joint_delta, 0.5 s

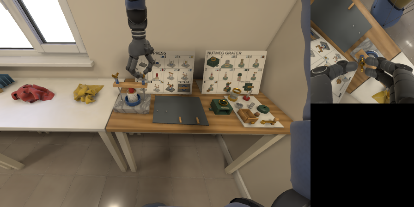R joints 132 18 -115 105 -70 36 50, 697 0 1049, 0 0 -100, -57 82 0, 17, tips 0 -22 158, 15 17 159, -15 17 160. Torso joints 527. Base. Head -6 42. Camera 139 -12 1349, 73 -8 -68, -11 -99 0

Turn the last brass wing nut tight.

R529493487490505527498550t500476518i500527518m500527517 B500500500
